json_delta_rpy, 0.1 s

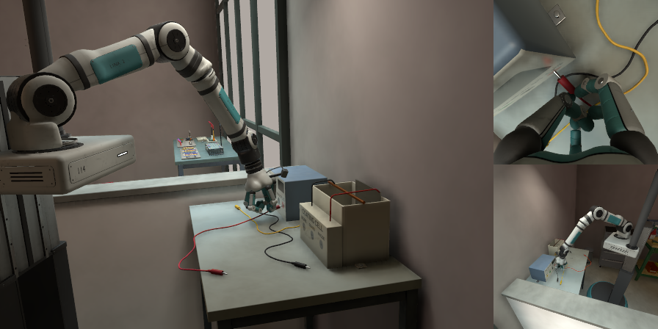R 497 483 34, 29 2 -96, -89 -36 -28, 39, tips 0 28 100, 8 -2 134, 16 22 108, -16 22 108, -8 -2 134. Base. Camera 649 -776 464, -17 96 -20, 99 16 -5

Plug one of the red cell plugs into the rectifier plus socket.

{"arm": {"position": {"x": 1.5, "y": 1.0, "z": 2.9}, "rotation": {"roll": 0.2, "pitch": -1.5, "yaw": 0.4}}}
